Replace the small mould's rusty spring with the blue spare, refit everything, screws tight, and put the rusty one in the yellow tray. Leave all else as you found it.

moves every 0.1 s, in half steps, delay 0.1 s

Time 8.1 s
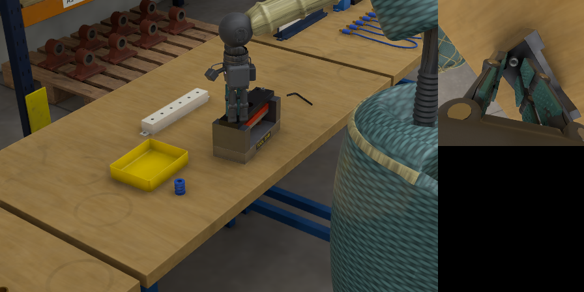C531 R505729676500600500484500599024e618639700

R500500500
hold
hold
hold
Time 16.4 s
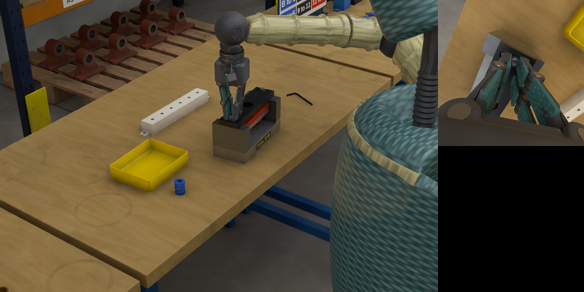C531 R501729679500600500403500523012e615694714

R489502497500396500500e488510500
R490502494500396500500e488508500
R492502493500396500500e490510499
R494502490500394500500e490504499
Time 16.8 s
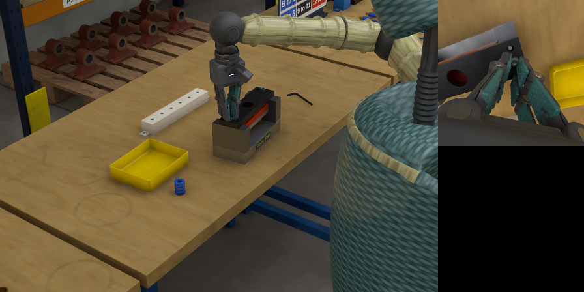C531 R498729679500600500420500441012e611695714

R496502489500394500500e490506499
R498502488500394500500e493504499
R502504487500394500500e493512499
R503504489500410500500e496512500
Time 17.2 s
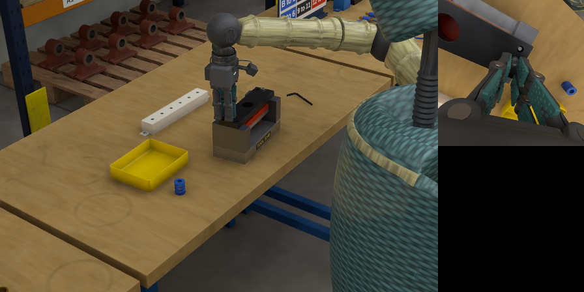C531 R496729676499600500486500401012e609697713

R506504494499442498500
R505504497501464497500
R506504499502472499500
R506504499500474500500
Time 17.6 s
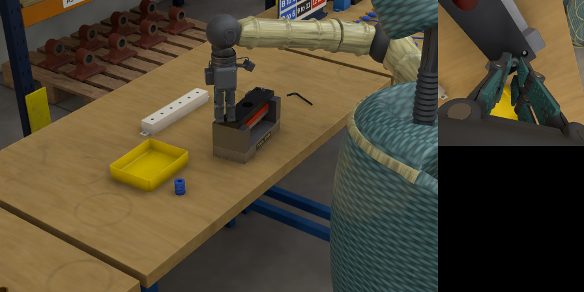C531 R497729674499600500519500402012e608697713

R507504501499478498500
hold
hold
hold
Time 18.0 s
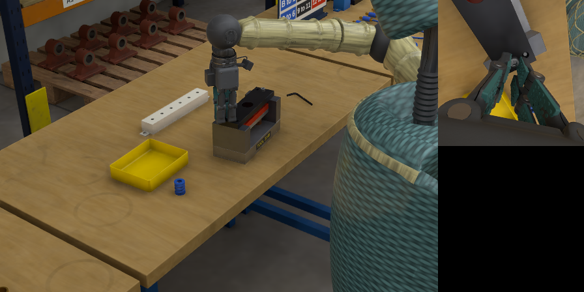C531 R497729674499600500528500404012e608697713

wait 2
R507504508501540497510
R505504513501580497500
R505502513500596500500
R504502511500600500500
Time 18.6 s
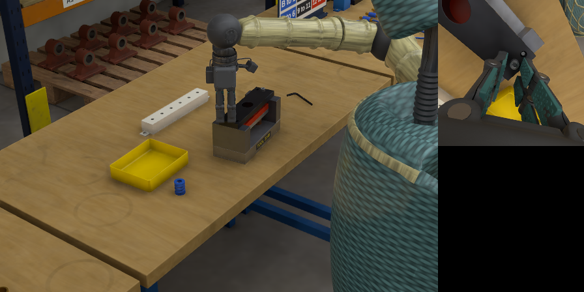C531 R497729676500600500479500402022e610695713

R506502510499600498500
R508502509500600500500
R509502509500600500500
R511502508498602501500
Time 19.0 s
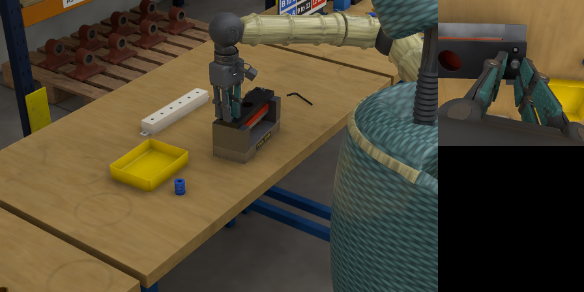C531 R499729678500600500417500444022e613691714

R510502506498602501500e497572504
R512502500500600500500e497576502
R512504500499602498500e505526502
R511502496500602500500e513498502
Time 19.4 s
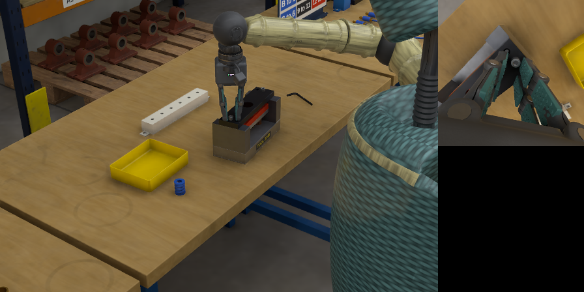C531 R502729679500600500401500517022e613699714

R511502491500602500500e513496502
R509502492500600500500e511496503
R507502492500596500500e508498502
R505502488500596500500e503500501
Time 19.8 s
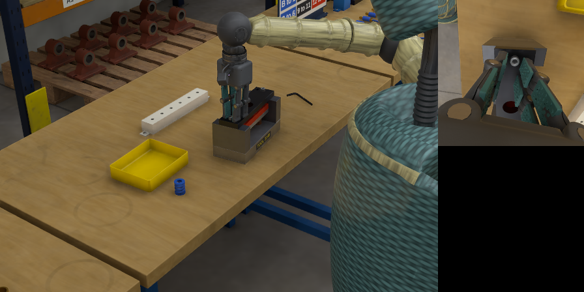C531 R504729678500600500440500580022e616698714

R502502487498588501486e503502501
R500502496498522501500
R497502506500446500500
R494500510502408499500e497502502
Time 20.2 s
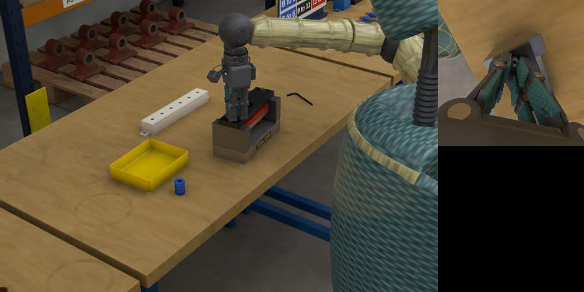C531 R504729677500600500455500589012e616698714

R492502511500400500500e493508499
R491502508500400500500e493508499
R490502506501400502500
R490500503503400501500
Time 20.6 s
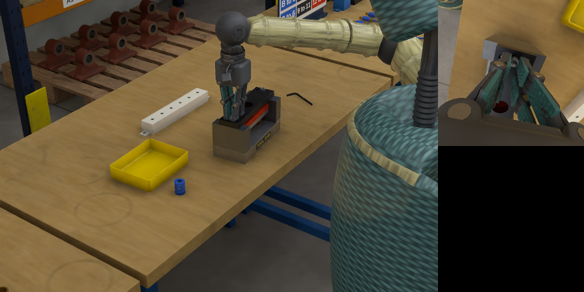C531 R502729679500600499406500534012e614699714

R489500501503400501500
R490502499500400500500
R491502496500398500500
R492502493500396500500
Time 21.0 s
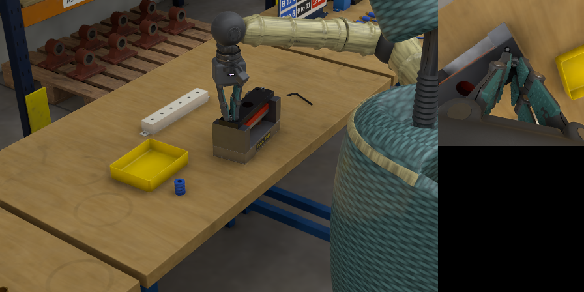C531 R499729679500600500408499461012e612697714

R492502491502396499500
R496502489502396499500
R498502488500396500500
R500502488500396500500
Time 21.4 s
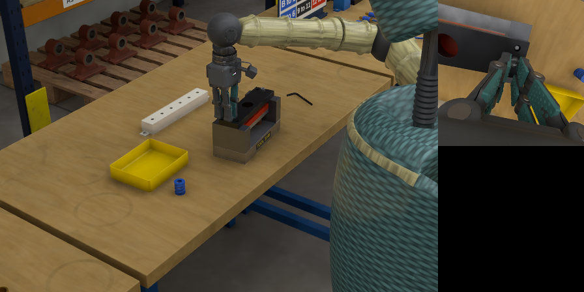C531 R497729677500600500462500408012e609696713

R503502489500402500500
R505502493499430498500
R507502496501456497500
R506502499502468499500
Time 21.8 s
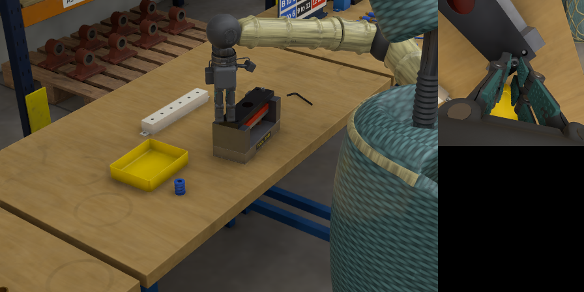C531 R497729675499600500515500401012e609696713

R506502499500474500500
R506502499499482498500
R507502501501490497500
hold
